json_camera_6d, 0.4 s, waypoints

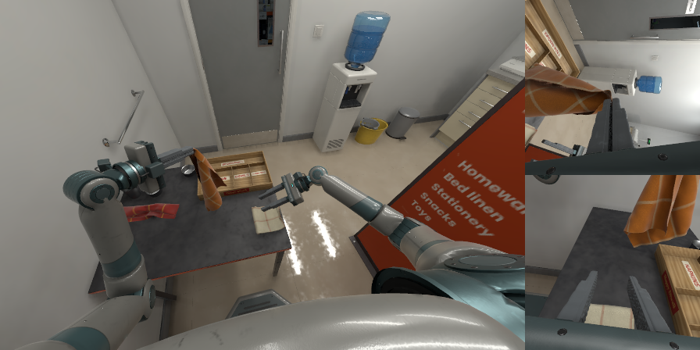R 3 121 762, -85 45 27, -20 -75 63, 50. L -243 -79 573, 44 -42 79, 0 -88 -47, 2. Base. Head -12 50. Camera 1634, 0 -64 -77
{"right": {"position": [0.003, 0.121, 0.762], "rotation": [-0.487, -0.478, -0.731, -0.202, -0.753, 0.627], "gripper": 0.050}, "left": {"position": [-0.243, -0.079, 0.573], "rotation": [-0.898, -0.207, 0.387, 0.000, -0.882, -0.472], "gripper": 0.002}, "base": [0.000, 0.000, 0.000], "head": [-0.209, 0.877]}

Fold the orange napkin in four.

{"right": {"position": [0.003, 0.121, 0.762], "rotation": [-0.487, -0.478, -0.731, -0.202, -0.753, 0.627], "gripper": 0.050}, "left": {"position": [-0.231, -0.069, 0.564], "rotation": [-0.781, -0.355, 0.514, 0.086, -0.876, -0.475], "gripper": 0.000}, "base": [0.000, 0.000, 0.000], "head": [-0.209, 0.877]}
